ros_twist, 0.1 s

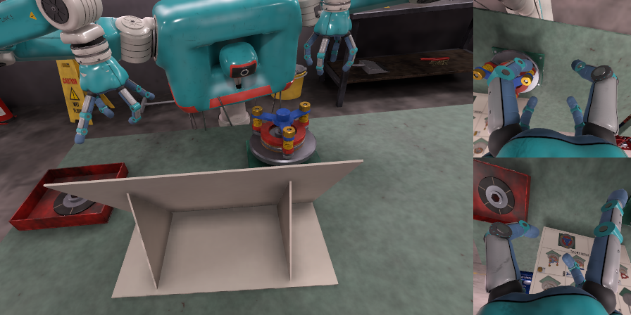R 326 -340 224, 0 0 -100, 75 66 0, 53, tips 0 -33 113, 92 0 112, 0 33 114, -96 0 108. L 297 183 226, -1 0 -100, -58 82 0, 79, tips 0 46 123, 46 0 123, 0 -46 123, -47 0 123. Base. Camera 854 -246 490, -74 21 -64, 34 94 -9

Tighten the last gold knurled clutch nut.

finished: true
